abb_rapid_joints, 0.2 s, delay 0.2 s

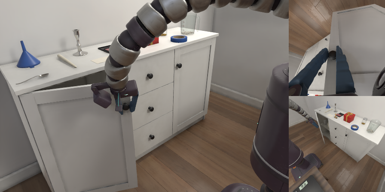R joints -4 26 -27 12 -24 17 99, 633 281 646, 40 -27 -88, 46 88 -6, 32. Torso joints 99. Camera -77 704 1156, 69 -54 -47, -63 -77 -4
MoveAbsJ [-3.6,25.7,-26.8,12.2,-23.8,17.2,98.6], vmax, fine, tool0;
g_MoveTo 32.0;
Set_torso [99.4];

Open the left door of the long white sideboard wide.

MoveAbsJ [-5.0,25.8,-27.8,11.7,-20.8,18.9,102.7], vmax, fine, tool0;
g_MoveTo 55.2;
